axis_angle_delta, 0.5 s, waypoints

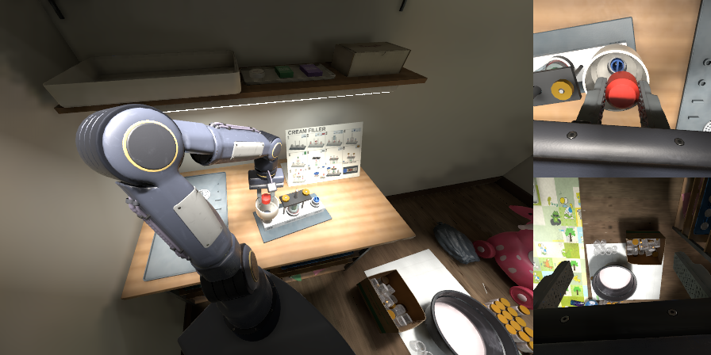R 326 -345 342, 0 0 -100, 47 88 0, 110. L 307 316 227, -5 -4 -100, -75 66 1, 32. Base. Head 43 47. Camera 29 54 749, 50 46 -73, 68 -73 0

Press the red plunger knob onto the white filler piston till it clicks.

right position: 0.0 0.0 0.0
left position: 10.8 -4.3 3.5; rotation: -0.27 -0.48 -0.83 1.1; gripper: 1.3
base: 0.0 0.0 0.0
